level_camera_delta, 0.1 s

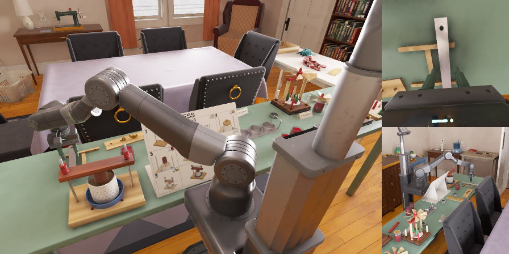R -526 679 760, 0 100 -1, -91 0 -42, 44. Base. Camera 731, 1 56 83, 100 -1 0

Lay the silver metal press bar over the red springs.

R501517500500501500500 B500500500
